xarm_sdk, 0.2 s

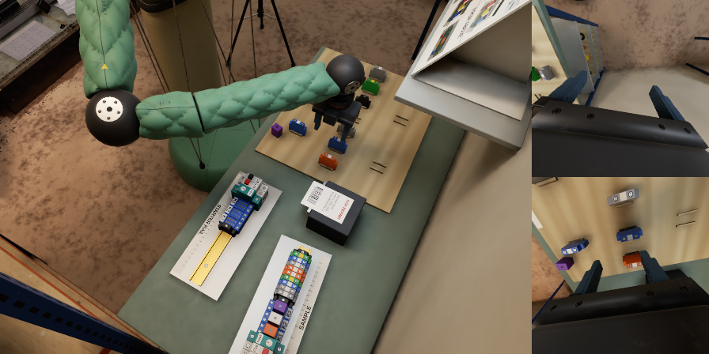R 723 -68 111, 0 0 -100, 95 32 0, 68. L 498 548 253, 0 0 -100, 0 100 0, 110. Base. Camera 1075 -625 953, -37 34 -86, 67 74 0
right.set_servo_cartesian([722.8, -68.3, 111.2, -179.9, -0.1, 108.8])
right.set_gripper_position(523)
left.set_servo_cartesian([498.3, 548.1, 253.2, -179.8, -0.2, -179.7])
left.set_gripper_position(850)
base.move(0.0, 0.0, 0.0)

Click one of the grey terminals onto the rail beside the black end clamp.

right.set_servo_cartesian([722.1, -15.4, 107.6, -180.2, -0.3, 108.4])
right.set_gripper_position(535)
left.set_servo_cartesian([498.5, 548.4, 252.8, -179.8, -0.1, -179.7])
